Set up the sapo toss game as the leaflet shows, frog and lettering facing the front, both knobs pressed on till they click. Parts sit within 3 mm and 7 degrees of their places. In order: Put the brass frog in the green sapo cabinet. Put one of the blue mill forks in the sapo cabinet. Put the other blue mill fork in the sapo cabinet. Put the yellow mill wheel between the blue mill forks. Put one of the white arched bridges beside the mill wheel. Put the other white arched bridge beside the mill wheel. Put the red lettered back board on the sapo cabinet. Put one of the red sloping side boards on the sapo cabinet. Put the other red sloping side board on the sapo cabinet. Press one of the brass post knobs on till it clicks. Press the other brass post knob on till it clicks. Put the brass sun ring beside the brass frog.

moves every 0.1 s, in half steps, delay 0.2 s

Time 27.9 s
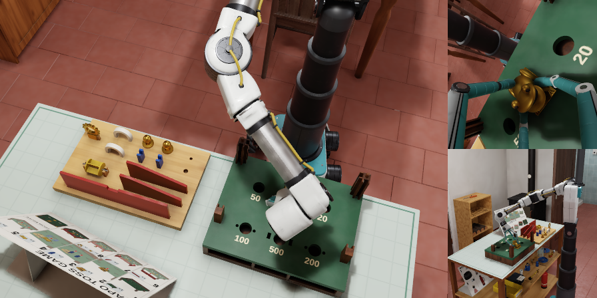C558 R552783392520577561476564427037t500479698i523515699m479515699e505684424

Rt500486501i511505500m489504500
Rt500486501
Ri505501501
hold
hold
hold
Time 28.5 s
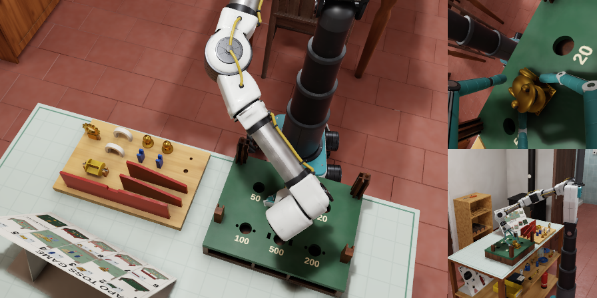C558 R552783392520577561476564427064t500462699i534520700m467519699e505684424

hold
R500478494
R496460484
R494438476
R490428473498498500500t500502500i497498499m502498500
R490418475492494498500t500508500i492496499m506496500e478450490
R489412477486490497500t500512500i489494500m510494500
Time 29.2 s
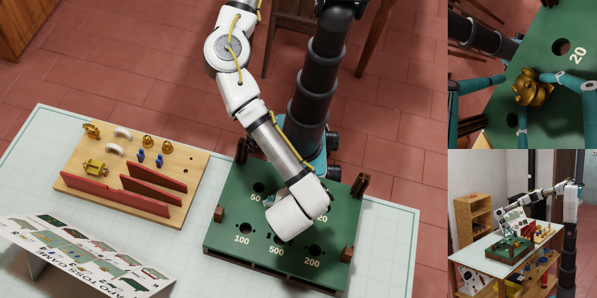C558 R551777389520577560476564427063t500462699i533519700m467519699e505682424

R487414484477482494500t500511500i490494500m510494500
R485422492468476494500t500504499i496497499m505497499
R480430499463470493500t500512497i485491496m515491496
R475436502463468493500t500500501i500500501m500500501
R468442504462466495500t500508499i490495498m509495498
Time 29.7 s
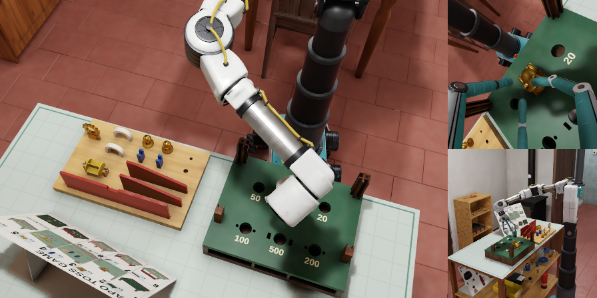C558 R548761385517584551486553417035t500476699i521512698m479512698e495671424

R463446507462466495500t500496501i506504502m494503502
R458454512464464497500t500497501
R453460515463464499500
R450468518465464501500e429472554
R448474520464464503500e430474559
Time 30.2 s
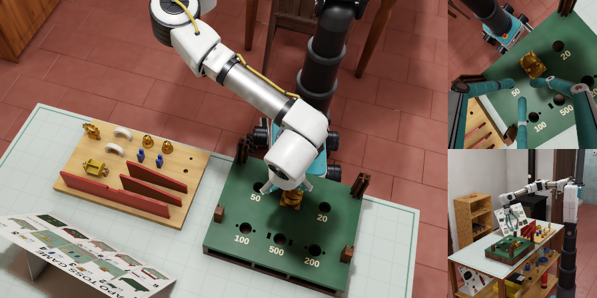C558 R540751384510595530509529405032t500477699i519511699m481511699e479662432

R445482521466464504500
R445488523466462506500
R444492525467462508500
R444496527467462510500
R443502529468462511500
